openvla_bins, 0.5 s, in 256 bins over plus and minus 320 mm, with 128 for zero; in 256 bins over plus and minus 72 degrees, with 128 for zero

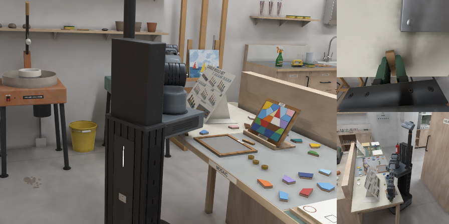R -42 -54 2315, -6 96 26, -82 10 -57, 15. Base. Camera 1426, 5 -96 -27

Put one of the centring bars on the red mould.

129 117 125 129 117 125 0 128 128 128
